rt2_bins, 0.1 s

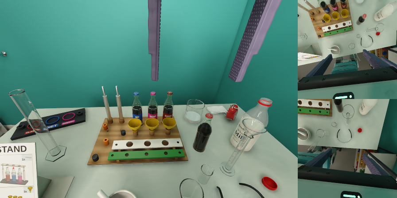R 276 -345 369, 0 0 -100, 0 -100 0, 128. L 368 -71 463, 0 0 -100, 0 -100 0, 128. Base. Head 2 32. Camera 162 3 537, 85 3 -53, 3 -100 0

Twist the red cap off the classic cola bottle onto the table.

0 128 128 128 128 128 128 0 128 128 128 128 128 128 0 137 128 133 128 128
